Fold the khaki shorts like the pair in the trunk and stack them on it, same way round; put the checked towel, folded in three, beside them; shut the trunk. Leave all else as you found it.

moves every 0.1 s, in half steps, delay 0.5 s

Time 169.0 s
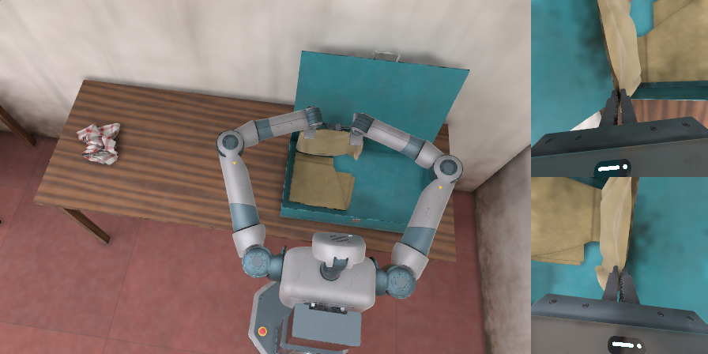C565 R602890482506592539516461591007e666824405 L555891490507592539484540410008e471826432

R493532458 L493534458508500500500
R493534454508500500500 L493536454508500500500
R493536452508500500500 L493536452508500500500
R493534454508500500500 L493532454508500498500
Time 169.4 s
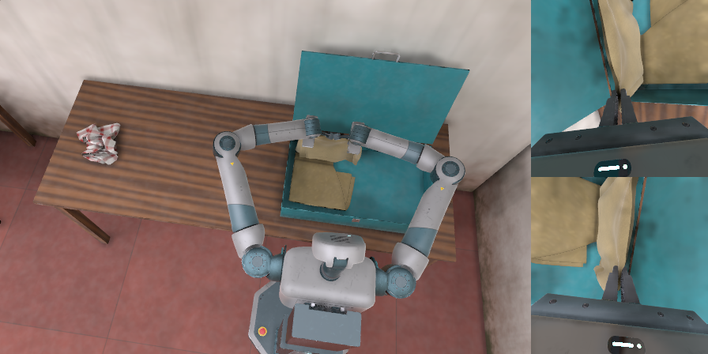C565 R601896476508590543515456589007e669826404 L554896485507590543485544411008e468828431

R495522466 L493522466
R497510480 L495512480
hold
hold
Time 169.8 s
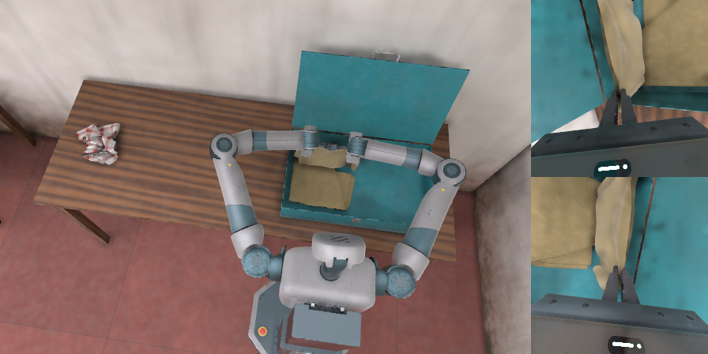C565 R600902469508588547515452587007e671829403 L553902478508588547485548414008e465831431

hold
hold
R500498498502500498500
hold
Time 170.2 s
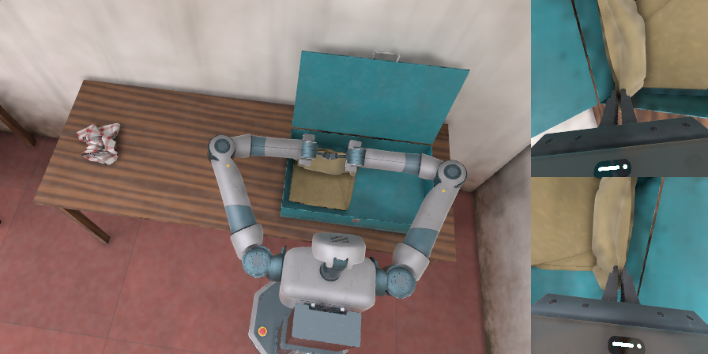C565 R599905465508587549515450585007e672831403 L552905474509587549485550415008e463833431

hold
hold
hold
hold
hold
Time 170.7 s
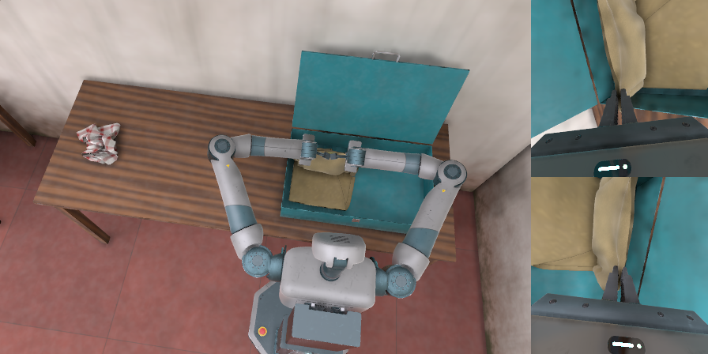C565 R599905465508587549515450585007e672831403 L552905474508587549485550414008e463833431

hold
R500498488 L498498488
R497498478 L495498478
R497500468 L495498468
R495500466e502496498 L495500466e498496498
R495502466e502496498 L495502466
R495502468500500500500e504498498 L495504466
R495504466e502504500 L493504466
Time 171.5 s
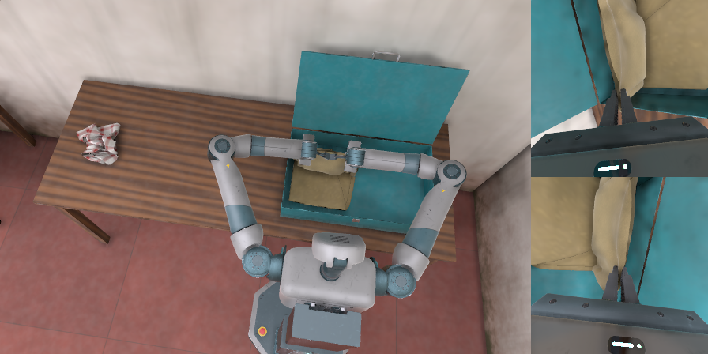C565 R599905465509587549515450585007e672831403 L552905473508587549485550414008e463833431

R495504466e502502500 L495504466
R495506466 L495506466
R495508466 L495510466
R495512466 L493512466
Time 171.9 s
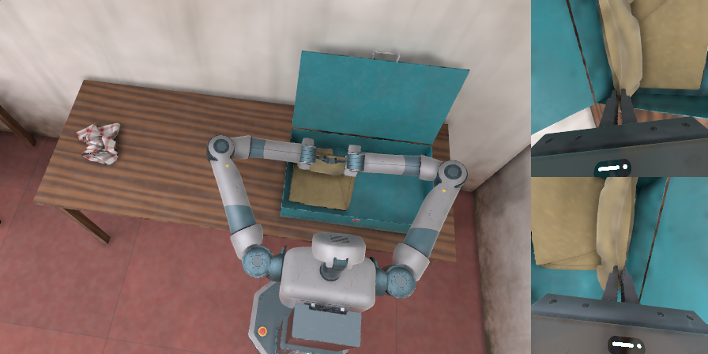C565 R599906460509587549515450585007e673830402 L552906468509587549485550415008e462832430

R495516466 L495516466
R495520466 L495518466
R495522466 L495522466
R495524464 L493524464
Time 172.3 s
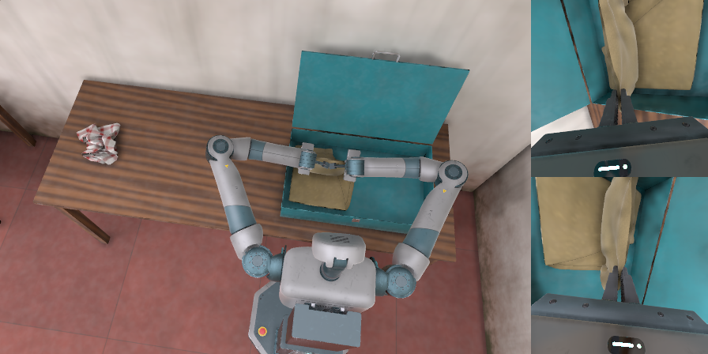C565 R598907455508587549515450585007e673831402 L551907463509587549485550415008e462832430

R495526462 L493528462
R495532460 L493532460
R495536460 L493534460
R493538458 L493538460
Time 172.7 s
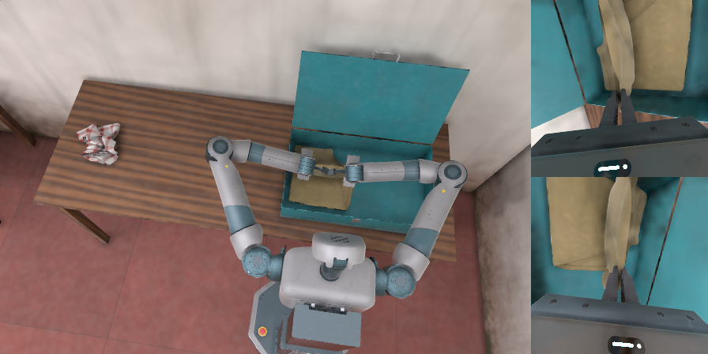C565 R597910449508587549515450585007e673833403 L550910457509587549485550415008e462834431

R493538460 L493540460
R493542458 L493542460
R495544458e488528510 L493542458
R495544458e488530510 L493544458
